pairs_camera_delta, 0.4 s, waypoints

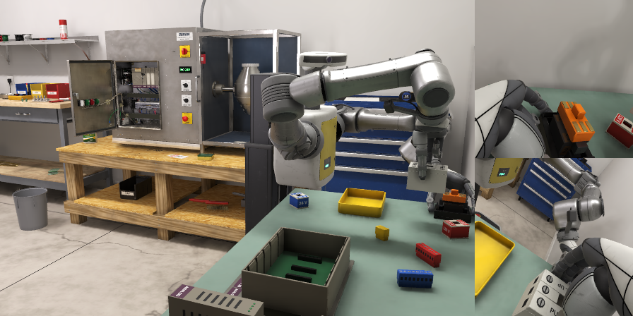R 447 29 1043, 2 98 21, 46 -20 87, 50, tips 13 17 134, 26 83 135, 7 83 136, -11 47 60. L 552 132 1119, -35 76 -55, -89 -10 44, 53, tips 11 -7 134, 18 -104 134, 7 -48 68, -11 -47 60. Base. Camera 1218, -1 -98 -22

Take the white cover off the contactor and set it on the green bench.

R: position x=-33 y=+68 z=-3 rotation rx=+0.0 ry=-0.1 rz=+0.4 grip=-15 thumb thumb_x=+3 thumb_y=+26 thumb_z=-5 index index_x=-1 index_y=-13 index_z=-2 middle middle_x=-1 middle_y=-15 middle_z=-4 ring ring_x=+0 ring_y=+0 ring_z=+0 | L: position x=-2 y=-20 z=-12 rotation rx=-0.1 ry=+0.8 rz=-0.2 grip=+14 thumb thumb_x=-2 thumb_y=+12 thumb_z=-1 index index_x=-1 index_y=-7 index_z=+1 middle middle_x=+0 middle_y=+1 middle_z=+6 ring ring_x=+0 ring_y=+2 ring_z=+6 | base forward=+0 left=+0 turn_left=+0.0
